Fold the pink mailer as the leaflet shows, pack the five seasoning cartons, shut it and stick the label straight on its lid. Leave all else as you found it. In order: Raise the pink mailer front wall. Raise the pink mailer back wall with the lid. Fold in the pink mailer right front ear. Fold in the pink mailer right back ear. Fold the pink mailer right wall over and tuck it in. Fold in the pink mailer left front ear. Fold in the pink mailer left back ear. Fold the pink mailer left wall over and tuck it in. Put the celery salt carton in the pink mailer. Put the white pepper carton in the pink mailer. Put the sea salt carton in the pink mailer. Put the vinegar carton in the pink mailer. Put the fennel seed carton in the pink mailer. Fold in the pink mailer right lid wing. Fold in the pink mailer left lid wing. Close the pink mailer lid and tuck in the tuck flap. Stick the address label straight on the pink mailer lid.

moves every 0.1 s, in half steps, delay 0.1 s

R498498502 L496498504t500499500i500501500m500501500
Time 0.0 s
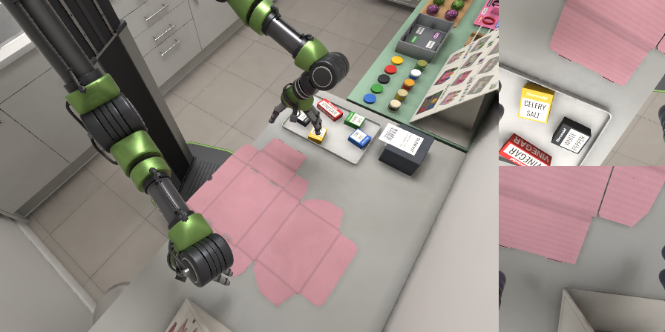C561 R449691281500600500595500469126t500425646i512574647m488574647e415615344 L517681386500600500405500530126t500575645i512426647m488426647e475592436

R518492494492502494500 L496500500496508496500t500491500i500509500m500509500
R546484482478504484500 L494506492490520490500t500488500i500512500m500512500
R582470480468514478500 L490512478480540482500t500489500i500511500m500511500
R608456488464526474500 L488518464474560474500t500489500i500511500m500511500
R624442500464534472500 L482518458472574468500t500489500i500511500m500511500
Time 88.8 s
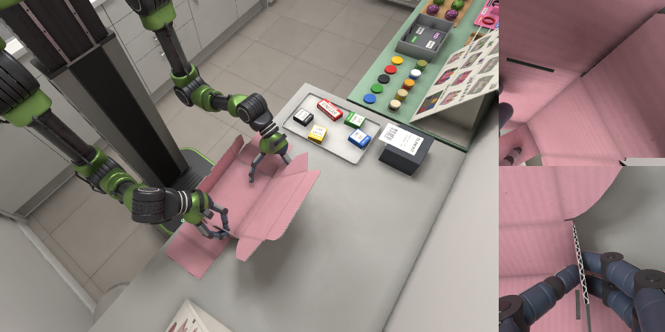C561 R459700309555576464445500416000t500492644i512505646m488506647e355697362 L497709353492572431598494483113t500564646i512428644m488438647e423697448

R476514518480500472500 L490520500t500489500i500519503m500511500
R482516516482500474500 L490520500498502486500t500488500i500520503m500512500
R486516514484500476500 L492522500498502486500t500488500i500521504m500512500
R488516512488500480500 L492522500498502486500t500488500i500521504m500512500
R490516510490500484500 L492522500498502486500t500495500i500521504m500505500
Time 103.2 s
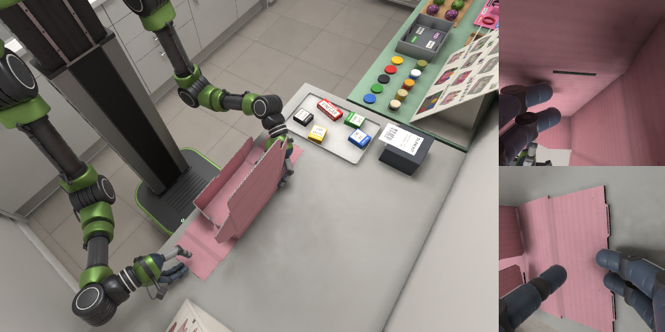C561 R432707289555577533452561437028t500479645i512520647m488527649e359691337 L496709352471566430588490454047t500536645i512468644m488475645e428697446

R506488506m500487497 Lt500494499i500504501m500499500
R506488506m500486496 Li500504502
R508486508500500500500m500484495
R508486510m500483495
R510486512494500504500m500483495 Lt500493499
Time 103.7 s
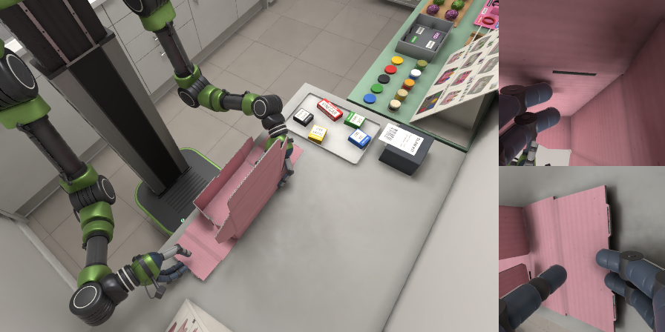C561 R432705289554577533452560436028t500479645i512520647m488526648e359691337 L496709352471566430588490454047t500535645i512468644m488475646e428697446

R514486516488500510500m500482494 Li500505501m500501500
R516484520480500516500m500482494
R518484522476500520500m500482494
R520484524472500520500m500482495
R522486526470500522500
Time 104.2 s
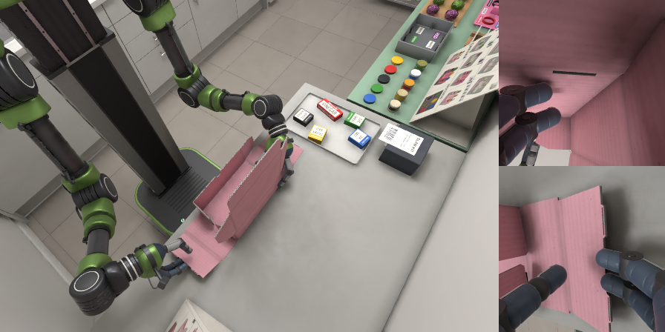C561 R433701291545587520446544428026t500479645i512520647m488522646e362691339 L496709352471566430588490454047t500535645i512468644m488475645e428697446

R522488526470500522500m500482495
R522490526472500522500
R520494524478500518500
R516498518486500512500m500481495 Lt500494499i500504502m500499500
R512502514
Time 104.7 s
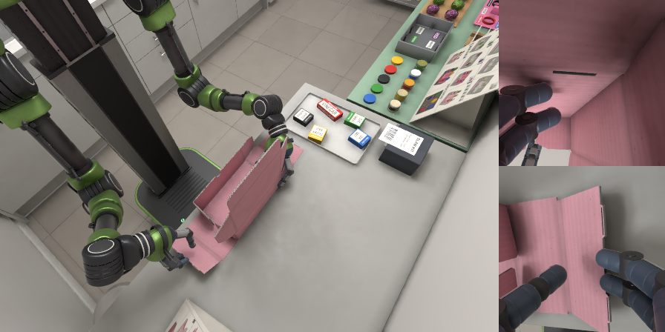C561 R436698295531595501441520421025t500479645i512520647m488522646e365691341 L496709352471566430588490454047t500535645i512468644m488475645e428697446

hold
Rm500481495
Lt500492499i500505502m500501500
hold
Rm500481495
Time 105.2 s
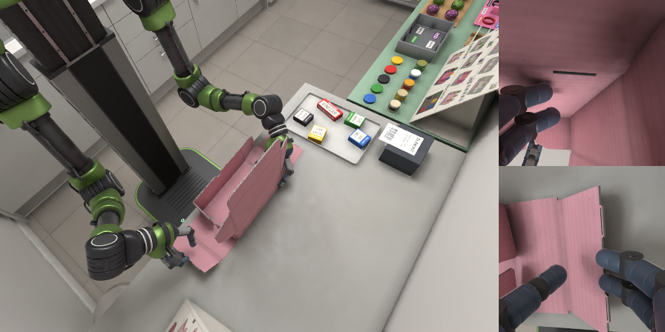C561 R436698295530596500441518421025t500479645i512520647m488521647e366691341 L496709352472566430588490454047t500536645i512468644m488475646e428697446

R506508506
R496506494512500490500 Lt500493499
R486506480524500482500m500481495
R478518468532502476500 Li500504502m500499501
R474530464534502474500 Lt500494500
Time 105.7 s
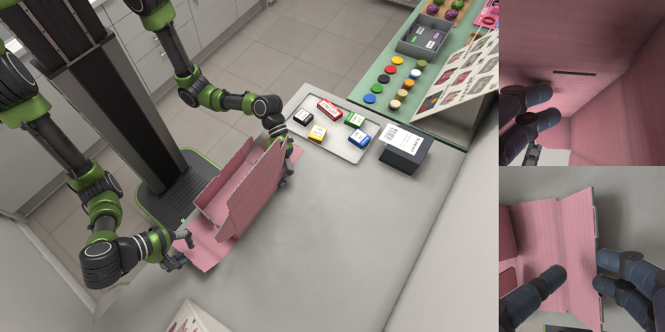C561 R434698293535593507443527423021t500479645i512520647m488513645e365691340 L496709352471566430588490454047t500535645i512468644m488476646e428697446

R476544466534502474500m500493497
R478550472532502474500m500510503
R488546484528500478500m500515504 Lt500496500i500503502m500499500
R498536498522500482500m500515504 Lm500498500
R510522512514500490500 Lt500497499i500502502
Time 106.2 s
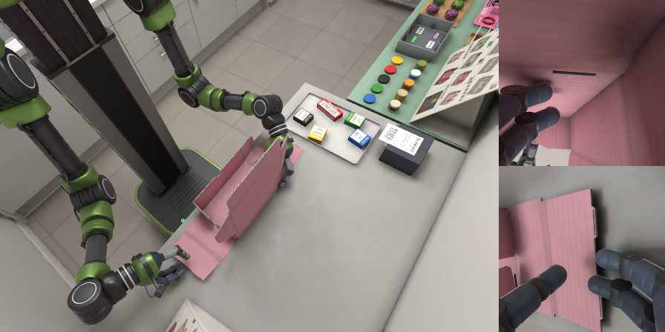C561 R430706288551581528450554433022t500479645i512520647m488514645e360691337 L496709352471566430588490454047t500536646i512468644m488474646e428697446

R516508520
R516492518504500498500
R514476514506500496500 Lt500493499i500504501m500502499
R514468516510498496500m500496499 Lt500491499i500506501m500504499
R518462520512494500500m500493499 Lt500490498m500504499
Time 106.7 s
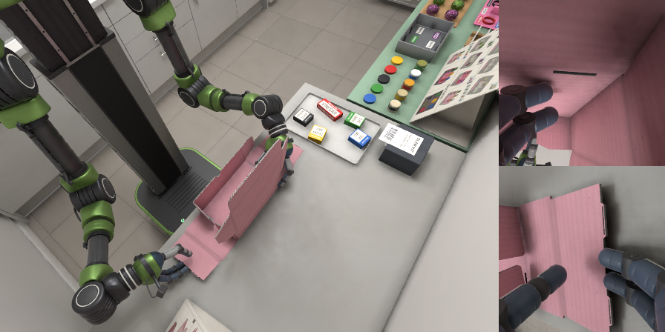C561 R432706290554577532452560437029t500479645i512523647m488526647e359691338 L496709352471566430588490454048t500536645i512468644m488474646e428697446

R524454528512492502500i500496499
R530448534510492502500m500490498 Lt500491499m500501500
R534444540508494502500i500494499m500489498 Lt500493499i500505502m500499500
R536444544i500495499m500489498 Lt500495500i500504502m500498501
R538446546m500491499 Lt500496500i500503502m500497501
